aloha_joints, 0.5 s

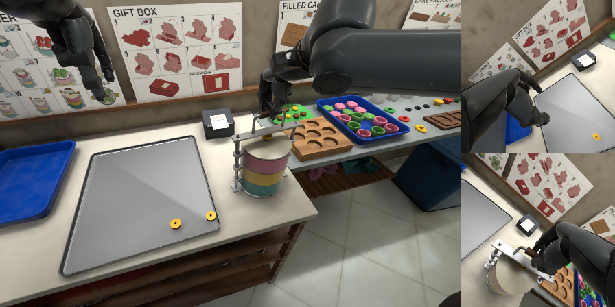R joints 113 91 -92 133 86 -61 57, 524 -153 265, 1 2 -100, 97 24 2, 10, tips 17 33 123, 25 60 124, 6 60 124, -14 43 56. L joints 99 83 -52 130 93 -102 82, 468 163 378, 0 0 -100, -97 -23 0, 31, tips 17 -14 123, 26 -78 125, 6 -44 75, -13 -40 66. Torso joints 572. Base. Head -7 43. Camera 132 -10 512, 72 -9 -69, -12 -99 0
[1.730, 1.455, -0.902, 2.270, 1.624, -1.777, 1.429, 0.32, 0.017, -0.014, 0.123, 0.026, -0.078, 0.125, 0.006, -0.044, 0.075, -0.013, -0.040, 0.066, 1.975, 1.592, -1.611, 2.329, 1.499, -1.057, 1.001, 0.10, 0.017, 0.033, 0.123, 0.025, 0.060, 0.124, 0.006, 0.060, 0.124, -0.014, 0.043, 0.056, 0.572, 0.000, 0.000, 0.000, -0.122, 0.759]

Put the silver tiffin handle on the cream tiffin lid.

[1.730, 1.455, -0.902, 2.270, 1.624, -1.777, 1.428, 0.32, 0.017, -0.014, 0.123, 0.026, -0.077, 0.125, 0.006, -0.044, 0.075, -0.013, -0.040, 0.066, 1.967, 1.589, -1.614, 2.332, 1.486, -1.051, 1.008, 0.00, 0.016, 0.033, 0.123, 0.025, 0.060, 0.125, 0.006, 0.060, 0.124, -0.013, 0.043, 0.056, 0.572, 0.000, 0.000, 0.000, -0.121, 0.759]
